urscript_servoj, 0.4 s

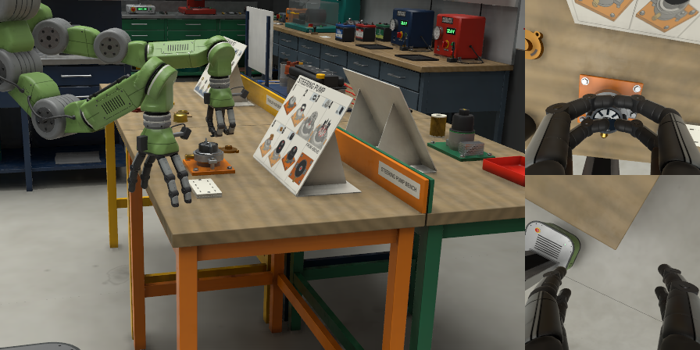R joints 46 2 41 76 105 165 118, 385 -507 105, 1 0 -100, 52 -86 1, 126, tips 18 -74 147, 18 74 147, -18 74 147, -18 -74 147. L joints -17 41 29 24 142 113 -103, 656 21 99, 4 0 -100, 12 -99 0, 0, tips 19 7 129, 18 -6 129, -18 -11 131, -18 11 131. Torso joints 804. Base. Camera 155 -2019 589, 28 92 -28, 96 -29 2
servoj([0.8003, 0.0271, 0.7144, 1.3345, 1.8333, 2.8833, 2.0570]) # right
rq_move(0) # right
set_thumb([0.018, -0.074, 0.147]) # right
set_index([0.018, 0.074, 0.147]) # right
set_middle([-0.018, 0.074, 0.147]) # right
set_ring([-0.018, -0.074, 0.147]) # right
servoj([-0.3036, 0.7226, 0.5082, 0.4271, 2.4756, 1.9781, -1.8002]) # left
rq_move(255) # left
set_thumb([0.019, 0.007, 0.129]) # left
set_index([0.018, -0.006, 0.129]) # left
set_middle([-0.018, -0.011, 0.131]) # left
set_ring([-0.018, 0.011, 0.131]) # left
set_torso([0.804])
set_base([0.000, 0.000, 0.0000])

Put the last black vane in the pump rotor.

servoj([0.7997, 0.0283, 0.7126, 1.3347, 1.8337, 2.8826, 2.0583]) # right
servoj([-0.3566, 0.3328, 0.7602, 0.7441, 2.4080, 1.8823, -1.7362]) # left
set_thumb([0.019, 0.005, 0.128]) # left
set_index([0.018, -0.003, 0.127]) # left
set_middle([-0.018, -0.005, 0.128]) # left
set_ring([-0.018, 0.005, 0.128]) # left
set_base([0.000, 0.000, 0.0002])
